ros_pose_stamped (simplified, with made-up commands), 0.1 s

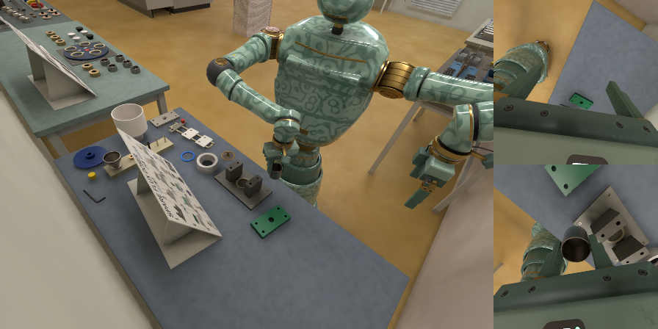R 429 13 153, 0 1 -100, 71 -71 0, 43. L 435 389 329, 0 1 -100, 100 0 0, 110. Base. Camera 1009 191 792, -61 -32 -73, -53 85 7
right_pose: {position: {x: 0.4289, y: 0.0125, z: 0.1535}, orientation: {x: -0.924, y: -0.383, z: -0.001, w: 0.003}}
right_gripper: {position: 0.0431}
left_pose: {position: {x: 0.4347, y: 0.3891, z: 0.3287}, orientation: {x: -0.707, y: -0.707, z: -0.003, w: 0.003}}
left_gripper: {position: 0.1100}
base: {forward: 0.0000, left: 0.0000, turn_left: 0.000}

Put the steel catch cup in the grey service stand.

right_pose: {position: {x: 0.4406, y: -0.0389, z: 0.1882}, orientation: {x: -0.911, y: -0.412, z: 0.003, w: -0.001}}
right_gripper: {position: 0.0332}
left_pose: {position: {x: 0.4346, y: 0.3888, z: 0.3290}, orientation: {x: -0.708, y: -0.706, z: -0.003, w: 0.003}}
